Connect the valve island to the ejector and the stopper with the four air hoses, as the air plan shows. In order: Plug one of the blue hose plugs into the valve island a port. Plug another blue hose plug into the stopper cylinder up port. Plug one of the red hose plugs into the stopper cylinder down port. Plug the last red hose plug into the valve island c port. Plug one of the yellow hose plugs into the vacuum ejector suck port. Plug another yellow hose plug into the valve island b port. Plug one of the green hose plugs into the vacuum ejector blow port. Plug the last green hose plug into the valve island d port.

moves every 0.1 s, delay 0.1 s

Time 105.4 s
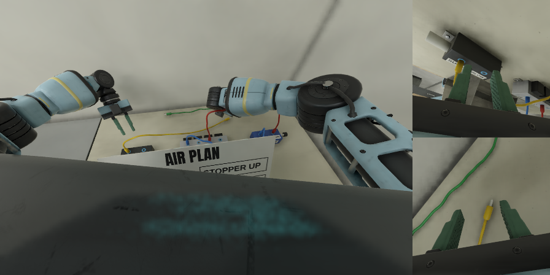C555 R528629382533580550584500445055e564552311 L414624345528579446579513560030e386561302 E506555

R500500500 L511504526507497517500e522494516
L511504522507496516500e520495514
L510505518506496516500
L508501516507496516500
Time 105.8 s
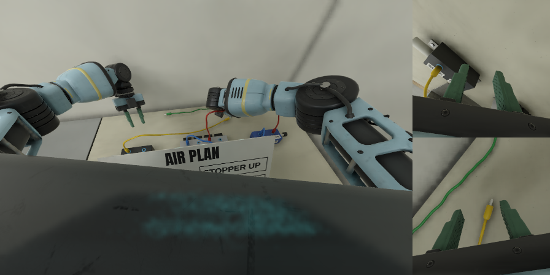C555 R528630382533580550584500445055e564553311 L419626357509589454572526565038e396558310 E506555

L506501512507495515500
L505501510507495515500
L504500508507496515500
L504499505507496515500
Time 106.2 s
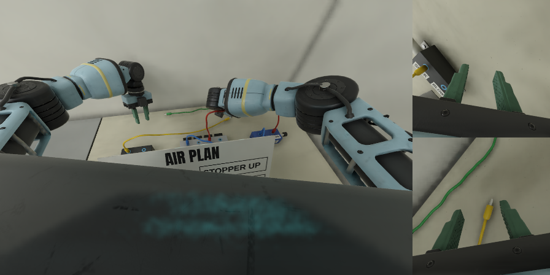C555 R528630383533580550584500445055e564553311 L422626364490593464560535572038e402556314 E506555

L502498502507496513500
L501498501506497511500
L500499501504498508500
L501499500503498505500
